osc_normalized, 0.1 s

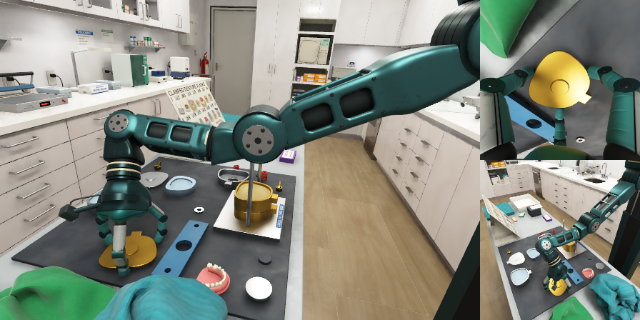R 607 139 903, 0 -1 -100, 45 -89 1, 97, tips 0 -56 152, 50 29 152, -49 28 152. Base. Camera 275 485 1287, 27 -88 -38, -95 -32 5

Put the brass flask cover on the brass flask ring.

[0.000, 0.000, 0.000, 0.000, 0.000, 0.000, -0.21, 0.000, 0.045, -0.003, -0.054, -0.032, -0.003, 0.043, -0.026, -0.004, 0.000, 0.000, 0.000]
